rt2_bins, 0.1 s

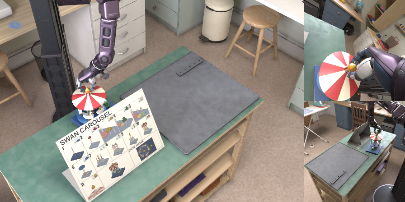R 87 -485 1012, 0 0 -100, -100 0 0, 27, tips 13 20 105, 20 59 105, 5 59 105, -8 33 56, -18 33 50. Base. Camera 237 -1662 2197, 8 67 -74, 99 -11 0

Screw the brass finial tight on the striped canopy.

0 128 128 128 128 128 128 192 128 133 128 128 125 128 128 124 128 128 128 128 128 128 128 128 128 128
